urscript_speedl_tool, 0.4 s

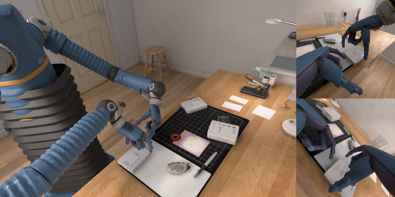R -127 676 609, 2 100 8, 88 2 -47, 74, tips 15 -20 141, 15 103 142, 7 34 80, -9 31 71. L -117 683 703, -66 68 -31, -49 -9 87, 74, tips 15 20 141, 15 -103 142, 6 -34 81, -9 -32 70. Camera 731, -7 57 82, 99 12 0

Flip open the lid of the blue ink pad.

speedl(in_tool([0.002, 0.009, 0.040, -0.02, 0.01, 0.00]), a=5) # right
rq_move(107) # right
set_thumb([0.000, 0.016, 0.005]) # right
set_index([0.000, -0.013, 0.003]) # right
set_middle([0.000, 0.000, 0.000]) # right
set_ring([-0.002, 0.000, -0.004]) # right
speedl(in_tool([-0.012, -0.012, 0.036, -0.01, 0.01, 0.03]), a=5) # left
rq_move(93) # left
set_thumb([0.000, 0.000, 0.000]) # left
set_index([0.000, 0.000, 0.000]) # left
set_middle([0.000, 0.000, 0.000]) # left
set_ring([0.000, 0.000, 0.000]) # left
